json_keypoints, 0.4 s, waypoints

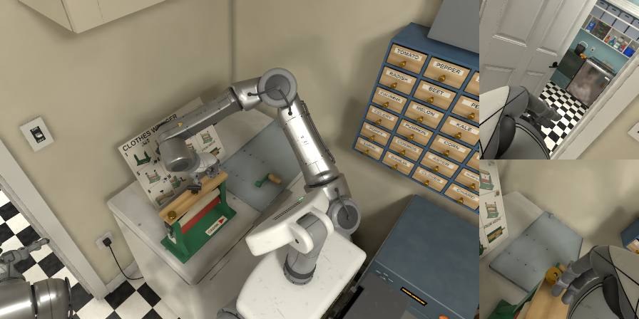R 510 -103 259, 0 1 -100, 5 -100 -1, 42, tips 14 24 134, 26 82 136, 6 82 136, -11 44 71. L 606 421 376, 62 -65 -44, -69 -72 7, 104, tips 9 10 133, 25 -112 135, 6 -113 135, -11 -113 131. Base. Camera -74 334 1124, 47 -49 -73, -71 -70 1
{"right": {"points": [510.3, -103.6, 378.7, 509.0, -71.8, 258.9, 512.0, -133.9, 258.5], "thumb": [14.1, 23.5, 133.9], "index": [25.5, 81.9, 135.8], "middle": [6.5, 81.9, 135.6], "ring": [-10.7, 43.8, 71.4]}, "left": {"points": [531.3, 498.5, 428.5, 563.2, 376.5, 380.1, 649.0, 465.2, 371.4], "thumb": [8.8, 9.9, 133.1], "index": [24.9, -112.4, 134.9], "middle": [6.5, -112.6, 135.3], "ring": [-11.4, -113.2, 131.3]}, "base": [0.0, 0.0, 0.000]}

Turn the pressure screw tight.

{"right": {"points": [493.4, -77.7, 378.9, 491.4, -44.8, 259.0, 494.8, -109.6, 258.8], "thumb": [13.6, 20.3, 133.7], "index": [25.5, 82.0, 135.8], "middle": [6.4, 82.2, 135.3], "ring": [-10.7, 43.8, 71.5]}, "left": {"points": [530.1, 499.3, 428.8, 562.1, 377.4, 380.4, 647.9, 466.1, 371.7], "middle": [6.5, -112.5, 135.3]}, "base": [-0.2, 0.0, 0.000]}
